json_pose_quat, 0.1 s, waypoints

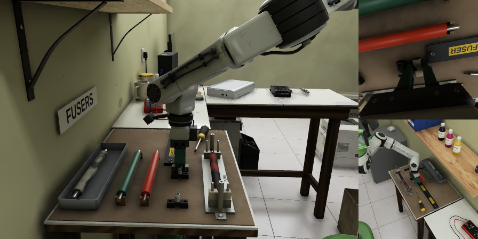R 749 113 18, 0 0 -100, 3 -100 0, 27. Base. Camera 698 876 398, 7 -95 -31, -100 -7 0
{"arm": {"position": [0.749, 0.113, 0.018], "rotation": [0.002, -1.000, -0.017, 0.001], "gripper": 0.027}, "base": [0.000, 0.000, 0.000]}

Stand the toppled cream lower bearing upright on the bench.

{"arm": {"position": [0.749, 0.113, 0.026], "rotation": [0.002, -1.000, -0.018, 0.001]}}
